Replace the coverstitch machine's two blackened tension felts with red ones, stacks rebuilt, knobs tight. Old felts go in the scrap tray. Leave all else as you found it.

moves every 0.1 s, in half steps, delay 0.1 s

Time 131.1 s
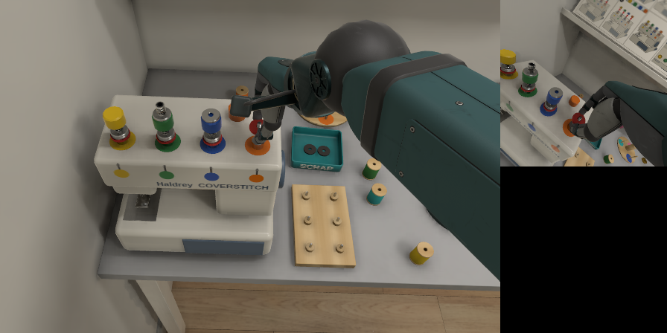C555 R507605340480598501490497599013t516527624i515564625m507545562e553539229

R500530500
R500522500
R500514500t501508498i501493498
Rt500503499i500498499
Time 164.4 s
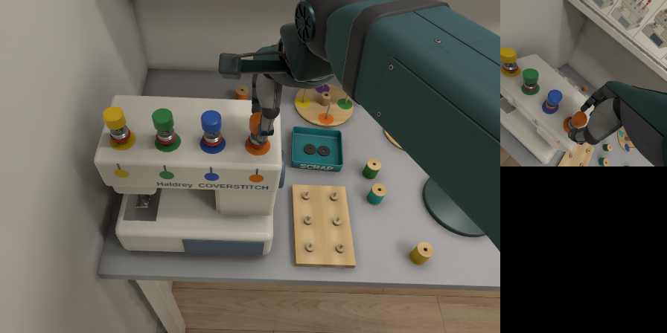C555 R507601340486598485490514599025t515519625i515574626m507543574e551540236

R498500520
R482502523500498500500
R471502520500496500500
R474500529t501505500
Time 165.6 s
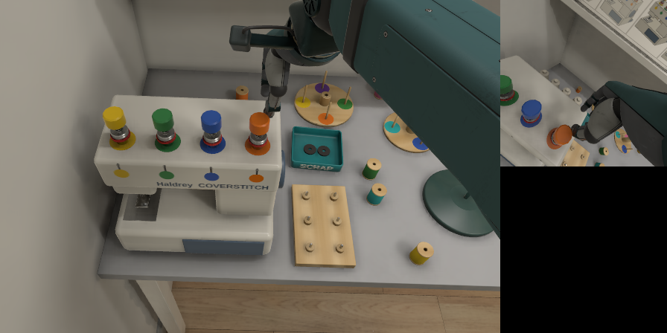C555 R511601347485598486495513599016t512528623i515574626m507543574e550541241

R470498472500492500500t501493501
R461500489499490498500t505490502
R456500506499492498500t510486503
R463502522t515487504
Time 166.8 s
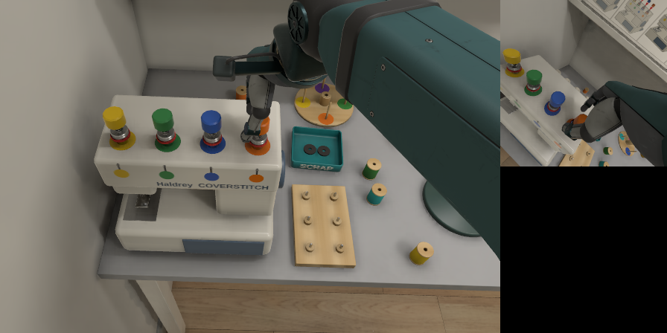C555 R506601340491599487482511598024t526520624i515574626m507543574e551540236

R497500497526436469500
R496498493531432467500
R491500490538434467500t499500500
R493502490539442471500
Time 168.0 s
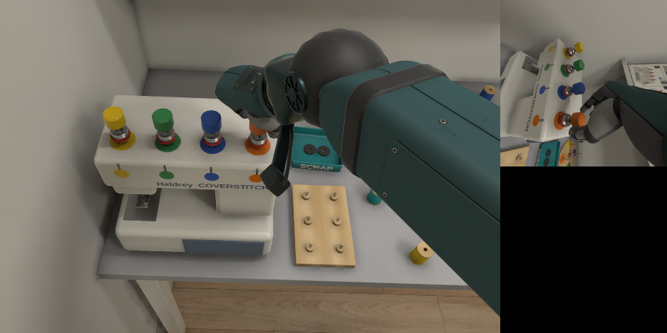C555 R506601339523592533422497563018t515524625i515570626m507543574e554538226

Rt500505500i500494500
Rt500505500i500494500
Rt500502499i500498499
Rt500506498i501494498m500500499
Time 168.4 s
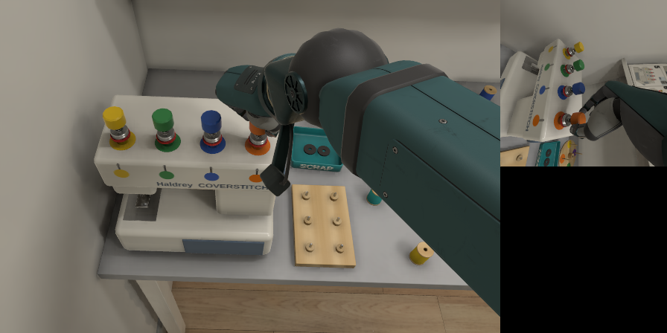C555 R506601339523592533423497563012t515527624i515565625m507543573e554538226

Rt501510497i502490497m500500497
Rt501513497i502487497
R500500500498502501500m500500497
R501500502489516510500m500500497
R504498505480532521500m500500497
R504498507474548529500m500500497
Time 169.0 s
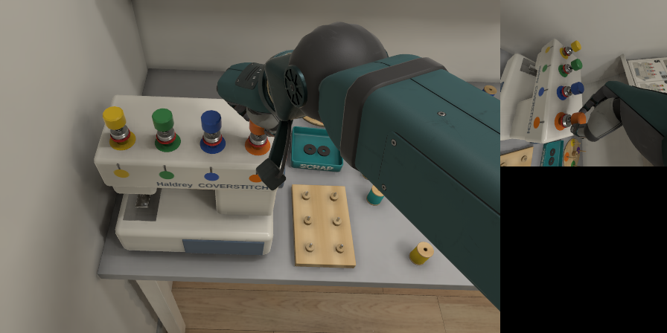C555 R506601339520595523430497572011t514527624i515564626m507543569e553538228

R507498508472558538500
R511498507474566544500t504512497i501489496m500500497
R512500505478570549500
R513500502485570551500t509513497m500500497
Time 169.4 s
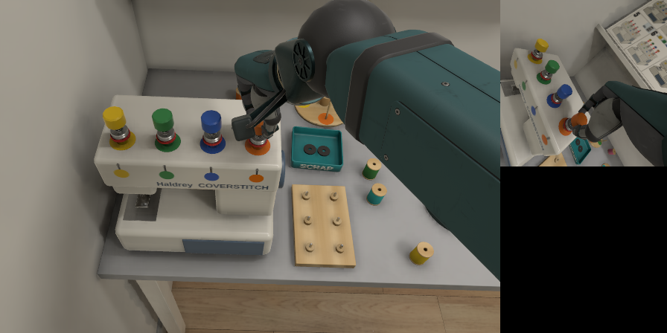C555 R506601340494600502470497595011t509527624i516563625m507543566e553539230

R515502500491564549500
R516502499496554545500
R516502499500544538500t505509498i500492498m500501499
R515500500501526523500t498502499i500497499m500501500
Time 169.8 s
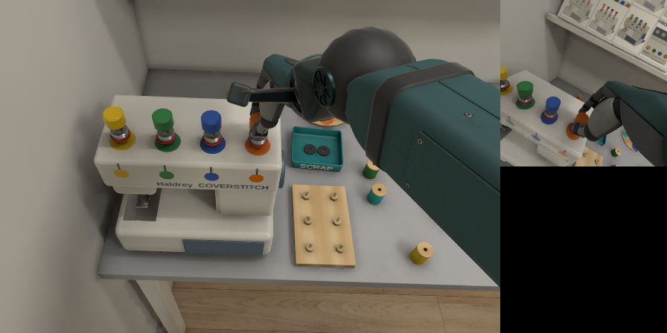C555 R506601340464593506510497599010t515529624i516564625m507544564e555538225

R510500499t496498500i500501500m500500501
Rt497496500i500503500
Rt498494500i500504500
Rt500493500i500506500m500499504
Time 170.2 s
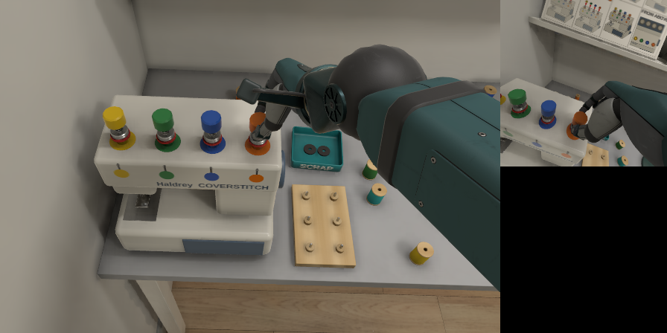C555 R507601340460591508515498599016t512525624i516568625m507544565e555538224

Rt502495500i500506500m499500506
Rt502498500i499504500m499500506
Rt502500500m500501505
hold
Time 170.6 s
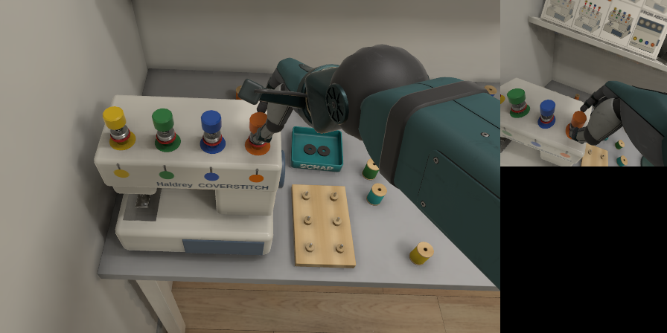C555 R508601340461592508515498599023t514520624i515573625m506543572e555538224

Rm500500502
hold
Rm500500501
R500498500t500494500i500506500m500500501
R500486500t500489500i500511500
R500472500
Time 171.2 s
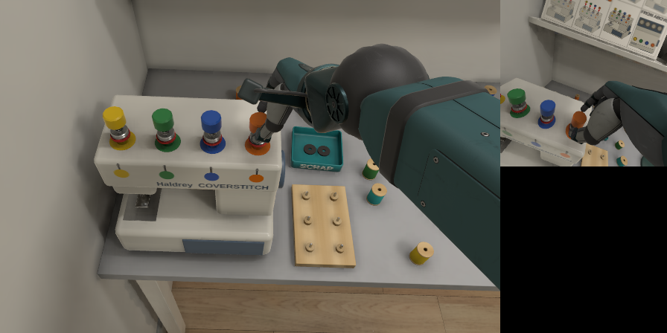C555 R507600340461592508515497599030t515516624i515578625m506543574e555538224

R501448496499498498500
R503430491500494494500
R508428479498486486500
R512442471496482480500
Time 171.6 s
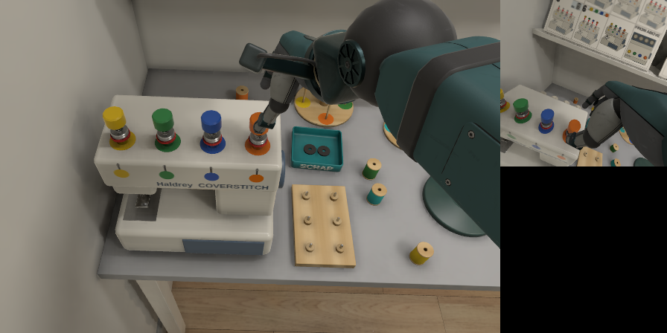C555 R508587337465593506510497599039t515510624i515584625m506543574e556538221

R512450467497478478500
R512454465498476480500
R511456463498476480500
R512458465500478481500
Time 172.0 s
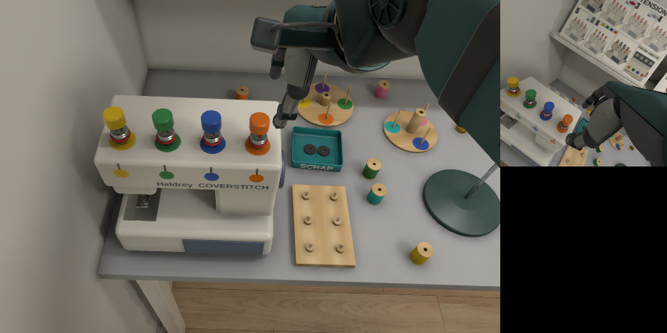C555 R512578330479598500493499600039t515509624i515584625m506543574e557538218

R512464471499480484500
R507472477500484487500
R504482486499490492500
R503488491501494496500
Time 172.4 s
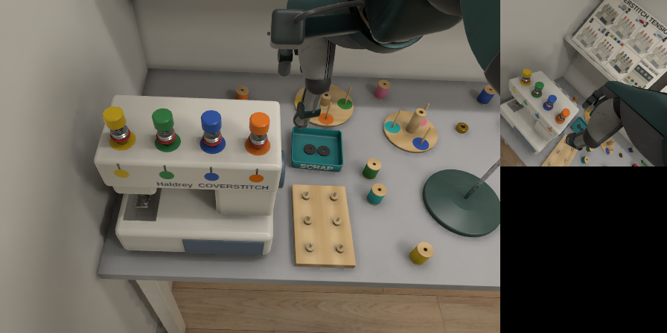C555 R514572325488599498482500598039t515509624i515584625m506543574e558538216

R503494495
R501498497499498498500
hold
R498500501
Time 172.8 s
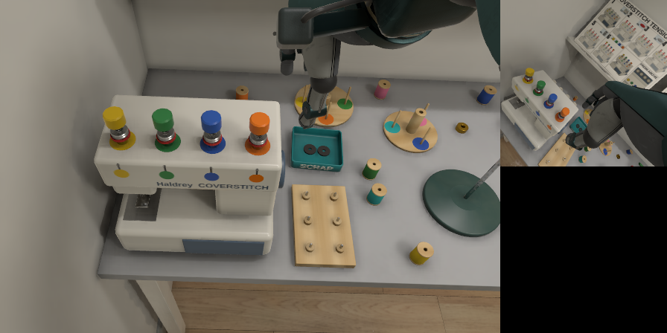C555 R514571324490599498480500598039t515509624i515584625m506543574e558538216

hold
hold
hold
hold
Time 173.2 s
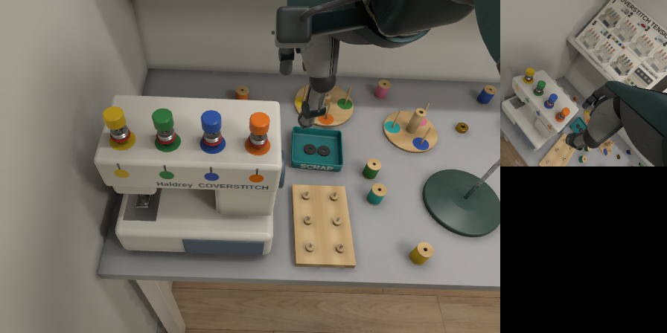C555 R514571324490599498480500598039t515509624i515584625m506543574e558538216

hold
hold
hold
hold
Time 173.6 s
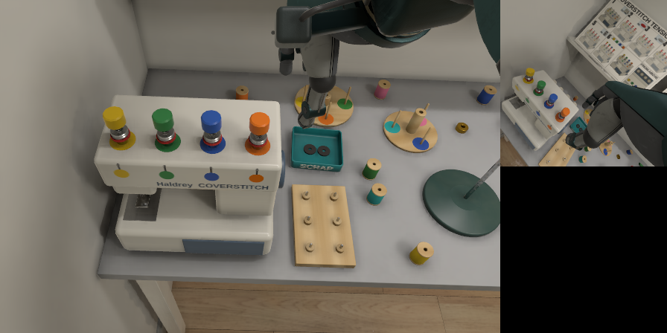C555 R514571324490599498480500598039t515509624i515584625m506543574e558538216

done
